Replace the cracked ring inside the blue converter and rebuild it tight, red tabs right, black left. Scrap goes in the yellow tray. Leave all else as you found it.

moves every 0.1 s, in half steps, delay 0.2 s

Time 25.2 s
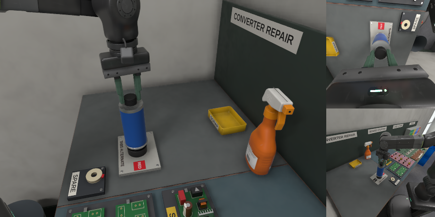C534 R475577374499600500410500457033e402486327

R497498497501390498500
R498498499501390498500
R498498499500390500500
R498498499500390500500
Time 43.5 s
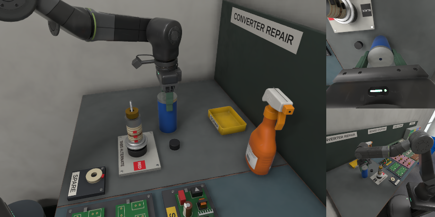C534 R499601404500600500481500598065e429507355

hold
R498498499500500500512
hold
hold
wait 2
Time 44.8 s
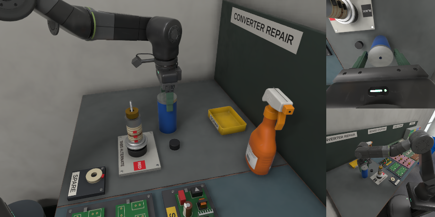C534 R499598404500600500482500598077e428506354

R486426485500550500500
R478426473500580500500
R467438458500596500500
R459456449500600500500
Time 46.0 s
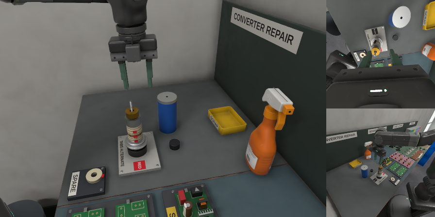C534 R479570379501600500600499499052e406488331

R489566488499542502500
R497564497
R500554500
R498542499
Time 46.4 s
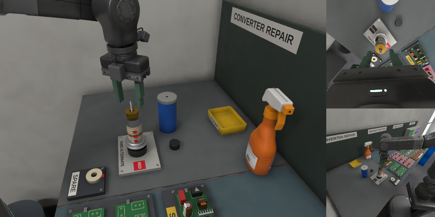C534 R475581374500600500590500457052e402486327

R498522499
R498506499
hold
hold
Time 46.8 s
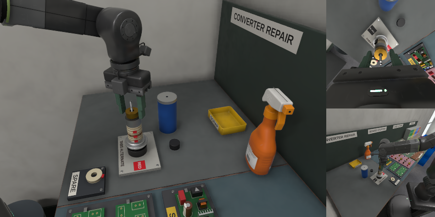C534 R475589374500600500591500458052e405488330

R498498499500500500460
R498498499500500500460
R498498499500500500460
hold
R498500499500500500460
R498500499501500498490
R498500499501500498490
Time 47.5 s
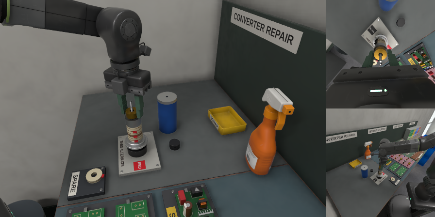C534 R475589374500600500591500458036e405488330

R498500499500500500490
hold
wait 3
R498500499500480500500
R498500499500458500500
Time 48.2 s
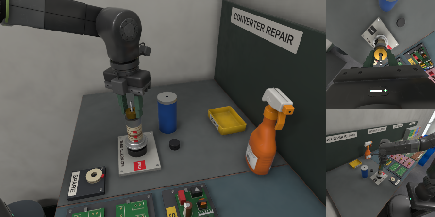C534 R475589374500600500591500458036e405488330

R498500499500448500500
R498500499500452500500
R498500499500470500500
hold
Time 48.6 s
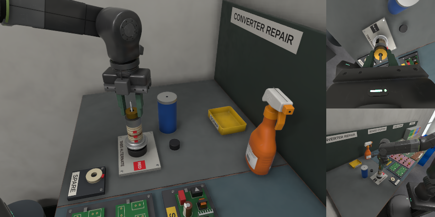C534 R475589374500600500599500485036e405488330

hold
R498500499500456500500
R498500499498412499500
R498500499498394499500
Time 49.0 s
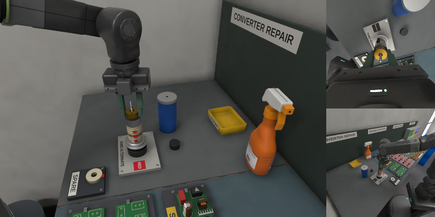C534 R475589374500600500600500498036e405488330

R498500499500394500500
R498500499500394500500
R498500499500394500500
R498500499500392500500
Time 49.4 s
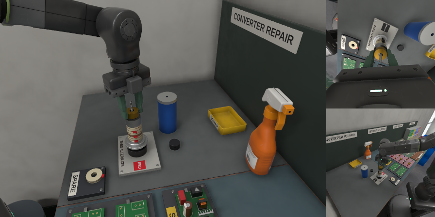C534 R475589374500600500566500575036e405488330

R498500499500392500500
R498500499500394500500
R498500499500394500500
R498500499500394500500
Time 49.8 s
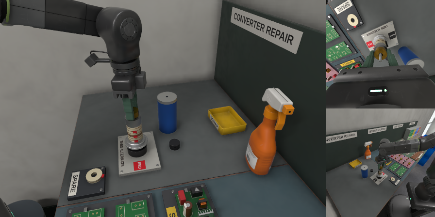C534 R475589374500600500502500600036e405488330

R498500499500394500500
R498500499500394500500
R498500499500394500500
R498500499500392500500
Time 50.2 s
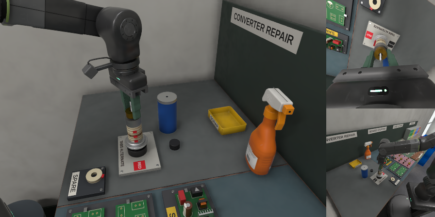C534 R475589374500600500430500571036e405488330

R498500499500392500500
R498500499500394500500
R498500499500394500500
R498500499500394500500
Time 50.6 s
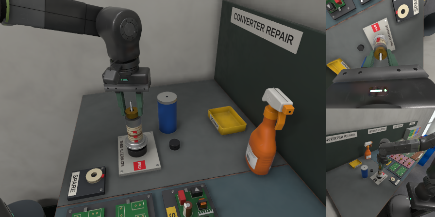C534 R475589374500600500400500500036e405488330

R498500499500394500500
R498500499500394500500
R498500499500392500500
R498500499500392500500
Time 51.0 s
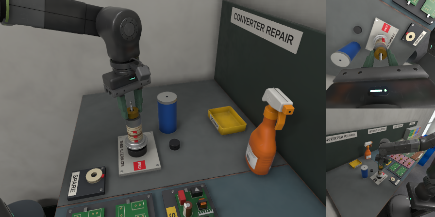C534 R475588374500600500430500429036e405488330

R498500499500394500500
R498500499500394500500
R498500499500400500510
R498500499500438500509
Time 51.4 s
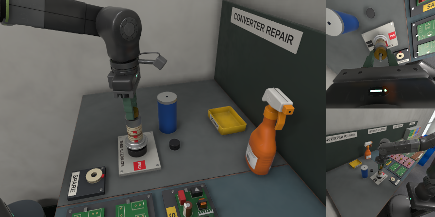C534 R475588374500600500502500400036e405488330

R498500499500478500500
hold
hold
hold
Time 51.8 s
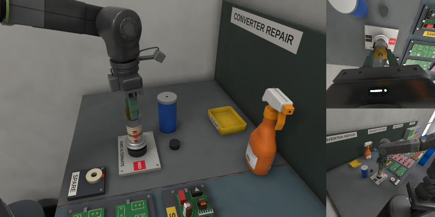C534 R475588374500600500539500408045e405488330

R498498499500506500500
R498498499500544500500
R498498499501584498500
R498498499501602498500
R498498499500606500500
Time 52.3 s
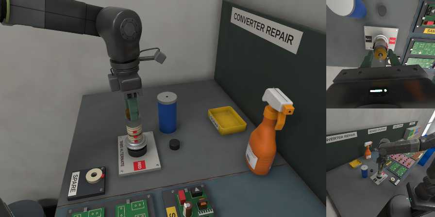C534 R475589374500600500526500404045e405488330

R498500499500606500500
R498500499500606500500
R497498500500606500500
R497498500500606500500
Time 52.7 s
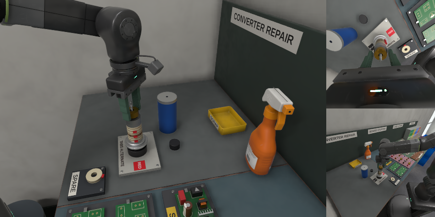C534 R475589374500600500451500413045e405488330

R498498499500606500500
R498500499500606500500
R498500499500606500500
R498498499502604501500
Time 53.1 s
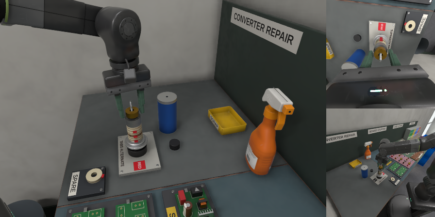C534 R475588374500600500404500474045e405488330

R498498499502604501500
R498498499500606500500
R498500499500606500500
R498500499500606500500
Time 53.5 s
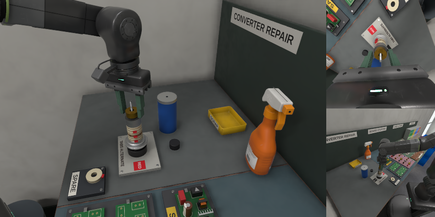C534 R475588374500600500413500550045e405488330

R498498499500606500500
R498498499500606500500
R498498499500606500500
R498500499500606500500
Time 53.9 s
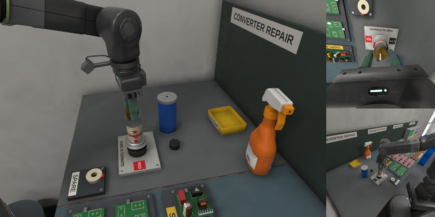C534 R475589374500600500475500597045e405488330

R498500499500606500500
R498498499501606498500
R498498499501606498500
R498498499500606500500
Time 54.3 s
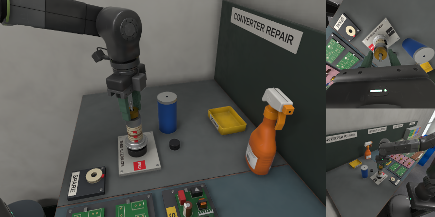C534 R475589374500600500551500586045e405488330

R498500499500606500500
R498500499500606500500
R497498500500606500500
R498498499500598500500
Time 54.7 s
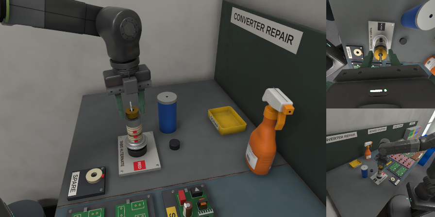C534 R475589374500600500597500524045e405488330

R498498499501560498500
R498500499501522498500
R498498499500504500500
R498498499500500500460
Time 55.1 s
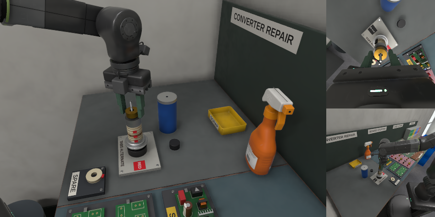C534 R475588374500600500591500459045e405488330

R498498499500500500460
R497500497500500500460
hold
R498500499500498500463
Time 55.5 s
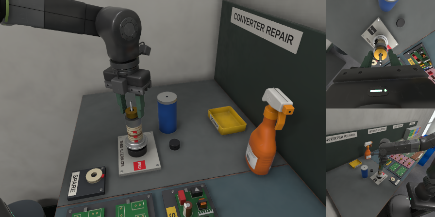C534 R475588374500600500591500458045e405488330

hold
hold
hold
R498500499500456500500
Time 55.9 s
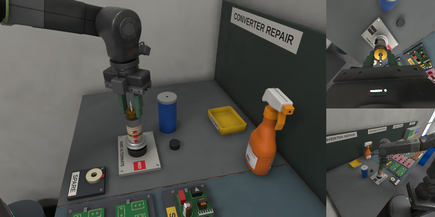C534 R475588374500600500591500459036e405488330

R498500499500412500500
R498500499500396500500
R498500499500396500500
R498500499500394500500
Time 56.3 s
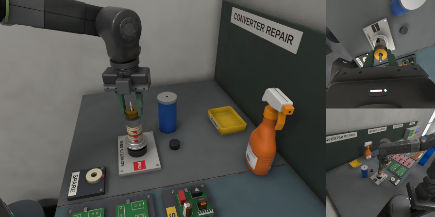C534 R475588374500600500600500499036e405488330

R498500499500394500500
R498500499500394500500
R498500499500394500500
R498500499500394500500
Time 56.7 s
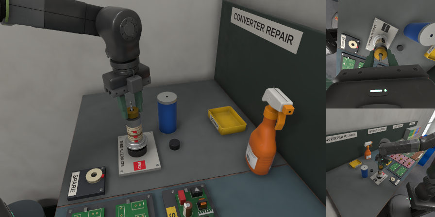C534 R475588374500600500571500570036e405488330

R498500499500394500500
R498500499500394500500
R498500499500394500500
R498500499500394500500
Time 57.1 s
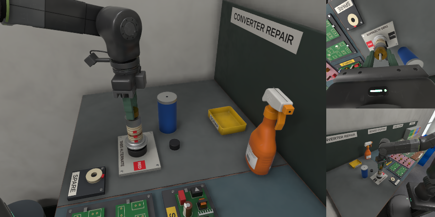C534 R475588374500600500500500600036e405488330

R498500499500394500500
R498500499500394500500
R498500499501394498500
R498500499501394498500
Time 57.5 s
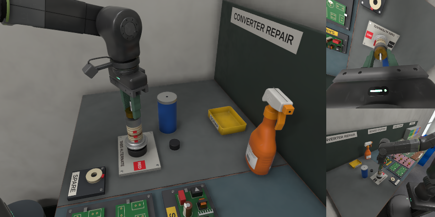C534 R475588374500600500429500570036e405488330

R498500499500394500500
R498500499500394500500
R498500499500394500500
R498500499500394500500
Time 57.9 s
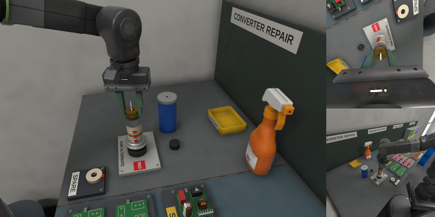C534 R475588374500600500401500489036e405488330

R498500499500394500500
R498500499500394500500
R498500499500394500500
R498500499501394498500
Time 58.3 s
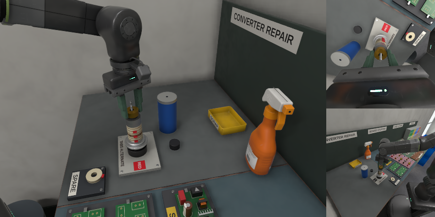C534 R475588374500600500438500422036e405488330

R498500499501394498500
R498500499501394498500
R498498499501400498510
R498500499501438498509
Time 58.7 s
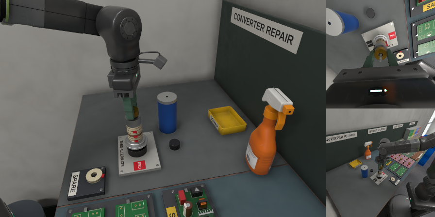C534 R475588374500600500502500400036e405488330

R498500499501478498500
hold
R498498499500508500500
R498498499500544500500
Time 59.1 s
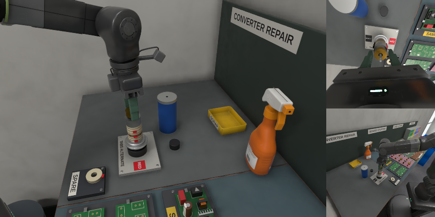C534 R475588374500600500539500408045e405488329

R498498499500582500500
R498498499500602500500
R498498499500606500500
R498498499500606500500
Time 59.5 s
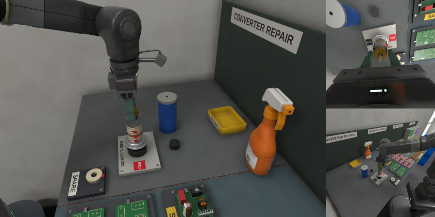C534 R475588374500600500499500400045e405488330

R498498499500606500500
R498500499500606500500
R498500499500606500500
R497500500500606500500
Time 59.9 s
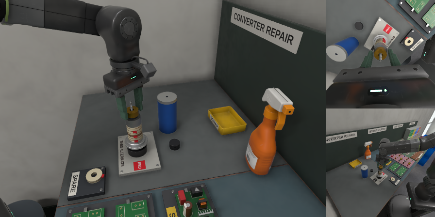C534 R475588374500600500428500431045e405488330

R497498500500606500500
R498498499500606500500
R498498499500606500500
R498498499500606500500
